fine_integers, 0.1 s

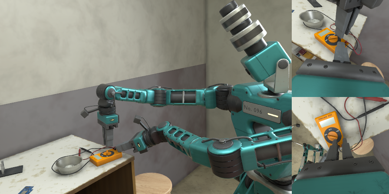R 541 -339 59, 5 -1 -100, 18 -98 2, 16. L 502 -307 40, 72 -58 -38, -63 -78 0, 0. Camera 717 588 439, -35 -91 -21, -93 36 -6
54073,-33888,5944,31105,2763,794,1562,50182,-30683,3999,22076,-7806,14747,0

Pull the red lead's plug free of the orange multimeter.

53836,-34673,5859,31094,-2548,846,1562,50286,-30567,2930,22363,-7842,14482,37
